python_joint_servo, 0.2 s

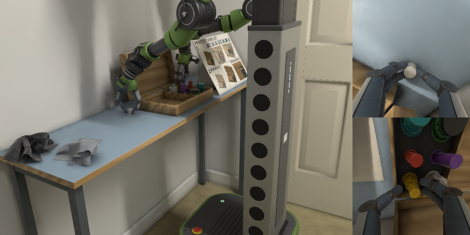R joints -19 -11 89 -31 -80 -70, 388 -152 73, 9 19 -98, -13 98 17, 38, tips 0 -27 145, 12 26 146, -12 30 147. L joints -12 -6 73 -40 -42 -114, 437 194 18, 0 0 -100, 87 49 0, 14, tips 0 16 144, 12 -16 146, -12 -15 146. Torso joints 845. Base. Camera -477 1200 443, 53 -78 -33, -84 -54 -4
right.servo_j([-0.334, -0.192, 1.555, -0.542, -1.400, -1.215])
right.gripper.move(0.038)
right.move_thumb(0.000, -0.027, 0.145)
right.move_index(0.012, 0.026, 0.146)
right.move_middle(-0.012, 0.030, 0.147)
left.servo_j([-0.205, -0.102, 1.273, -0.691, -0.729, -1.995])
left.gripper.move(0.014)
left.move_thumb(0.000, 0.016, 0.144)
left.move_index(0.012, -0.016, 0.146)
left.move_middle(-0.012, -0.015, 0.146)
torso.move(0.845)
base.move(0.000, 0.000, 0.000)

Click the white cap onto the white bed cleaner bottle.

right.gripper.move(0.041)
right.move_thumb(0.000, -0.030, 0.145)
right.move_index(0.012, 0.028, 0.146)
right.move_middle(-0.012, 0.030, 0.146)
left.gripper.move(0.001)
left.move_thumb(0.000, -0.008, 0.133)
left.move_index(0.012, 0.007, 0.135)
left.move_middle(-0.012, 0.009, 0.134)
